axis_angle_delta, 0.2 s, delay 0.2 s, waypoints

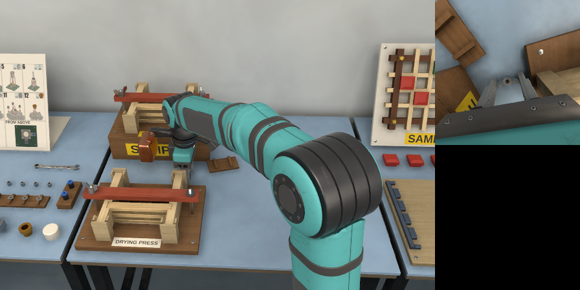R 652 251 14, 0 0 -100, -98 19 0, 45. Camera -200 213 802, 78 -5 -63, -8 -100 -2

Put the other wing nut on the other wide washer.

rotation: 0.22 0.97 -0.08 0.3; gripper: 3.1
